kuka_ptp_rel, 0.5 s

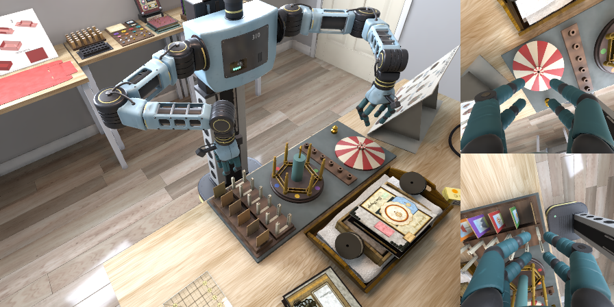R joints 82 74 -87 127 -90 88 63, 364 -255 165, -8 4 -100, -98 17 9, 18, tips 19 -17 131, 19 17 131, -19 17 131, -19 -17 131. L joints 84 56 -84 98 -93 92 -72, 496 269 187, 0 0 -100, -40 -92 0, 36, tips 19 26 131, 19 -26 131, -19 -26 131, -19 26 131. Torso joints 685. Base. Camera 932 -556 870, -62 34 -71, 54 84 -7

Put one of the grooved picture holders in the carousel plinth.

R: PTP_REL {A1 5.37, A2 -3.91, A3 -4.84, A4 3.27, A5 -1.49, A6 -0.87, A7 0.65}
R: GRIP(18.3)
L: PTP_REL {A1 0.10, A2 -0.01, A3 -0.13, A4 -0.09, A5 0.06, A6 -0.06, A7 -0.07}
L: GRIP(35.7)
